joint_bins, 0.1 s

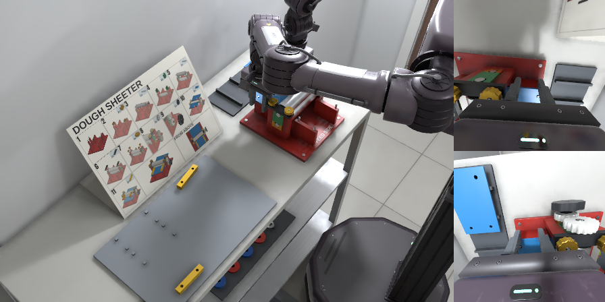R joints 87 28 -109 87 -70 -2 69, 501 -133 85, 0 -1 -100, -98 18 0, 36. L joints 86 9 -108 68 -71 3 50, 532 37 84, -1 1 -100, 98 -17 -1, 36. Torso joints 840. Base. Camera 67 1038 1206, 32 -55 -77, -87 -50 0

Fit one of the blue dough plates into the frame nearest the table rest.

128 128 128 128 128 128 128 83 128 128 128 128 128 128 128 83 128 128 128 128
